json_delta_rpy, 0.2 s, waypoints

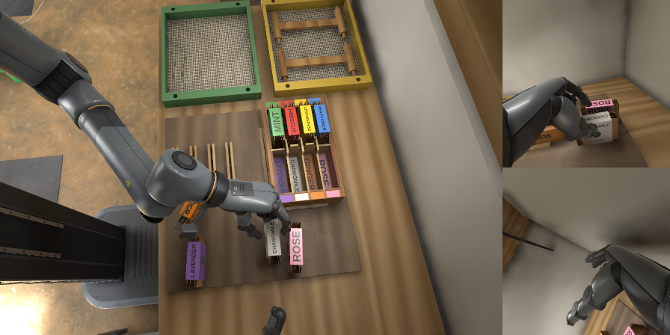R 530 -241 335, 75 66 1, 64 -72 -26, 96, tips 17 -13 122, 29 106 124, 6 107 125, -18 107 121. L 516 -68 109, 28 -46 -85, -96 -16 -23, 22, tips 16 -20 124, 26 -72 125, 6 -44 74, -13 -40 66. Camera 471 -152 722, 3 34 -94, 99 -10 0

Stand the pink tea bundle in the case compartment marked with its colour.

{"right": {"position": {"x": -0.1, "y": 0.0, "z": 0.2}}, "left": {"position": {"x": 1.3, "y": 0.8, "z": -24.6}, "grip": 0.12, "thumb": {"thumb_x": 0.8, "thumb_y": -8.3, "thumb_z": 0.0}, "index": {"index_x": -0.6, "index_y": 6.5, "index_z": 0.0}, "middle": {"middle_x": 0.0, "middle_y": 0.2, "middle_z": 0.0}, "ring": {"ring_x": -0.2, "ring_y": -0.1, "ring_z": -0.6}}}
